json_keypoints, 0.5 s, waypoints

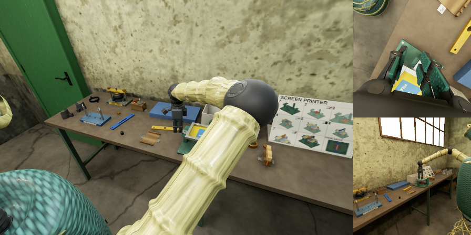R 747 44 166, 0 0 -100, 88 48 0, 32. Base. Camera 139 -385 762, 67 48 -57, 56 -83 -4
{"arm": {"points": [747.8, 43.7, 285.5, 724.5, 31.8, 165.6, 770.1, 56.5, 165.5]}, "base": [0.0, 0.0, 0.000]}

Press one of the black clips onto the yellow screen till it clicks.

{"arm": {"points": [717.2, 183.3, 262.9, 699.8, 161.6, 142.9, 733.6, 206.1, 143.0]}, "base": [-0.1, 0.0, 0.000]}
